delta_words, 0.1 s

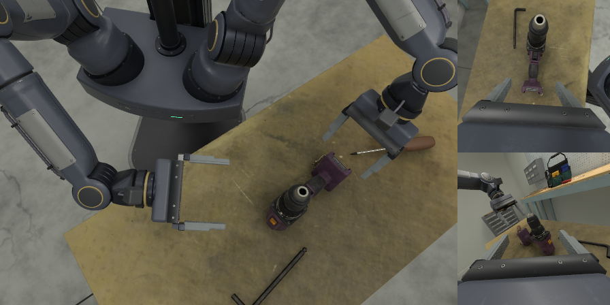R -7 608 159, 99 10 -4, -6 29 -95, 107. L 243 616 244, -36 88 -30, -64 -1 77, 93. Camera 787, 1 93 37, 100 -1 0

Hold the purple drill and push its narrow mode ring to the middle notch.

R left 3 up 5 near 1 tipaway 0 open 3 L right 3 up 6 away 2 tipaway 0 open 16
